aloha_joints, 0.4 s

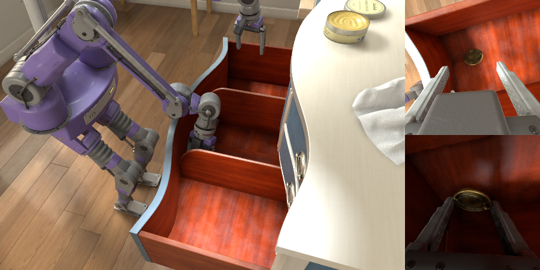R joints -10 44 136 -21 91 119, 452 -160 25, -11 -36 -93, 96 -29 -1, 62. L joints 3 26 100 -13 78 79, 538 263 244, 4 22 -97, 99 -17 0, 80. Torso joints 247. Camera 685 -707 881, -23 61 -76, 95 30 -5
[0.060, 0.447, 1.749, -0.219, 1.358, 1.383, 1.00, -0.183, 0.767, 2.377, -0.365, 1.596, 2.069, 0.77, 0.247]

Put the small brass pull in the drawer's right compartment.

[0.060, 0.447, 1.750, -0.219, 1.358, 1.383, 1.00, -0.191, 0.709, 2.320, -0.366, 1.599, 2.076, 0.73, 0.247]
